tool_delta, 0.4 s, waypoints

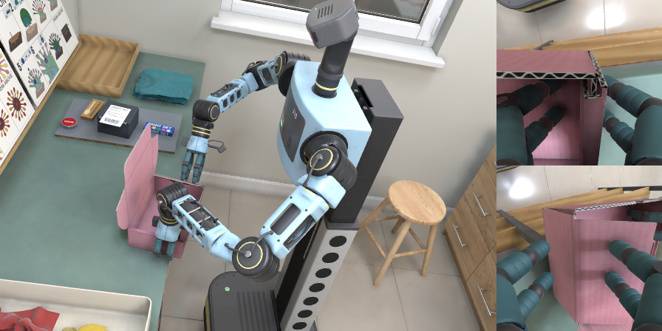R 2 1067 1166, -10 79 -61, -13 -62 -78, 55, tips 19 -35 131, 19 36 131, -19 35 131, -19 -35 131. L -39 1143 924, 0 100 1, -17 1 -99, 31, tips 18 24 131, 19 -24 131, -19 -24 131, -19 24 131. Base. Camera 1960, 11 64 76, 98 -18 0

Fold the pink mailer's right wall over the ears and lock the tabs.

R500501526505500500455t500521495i500468491m500469490r500532490 L500500506499500500504t500500500i500496502m500495501r500499500 B500500500
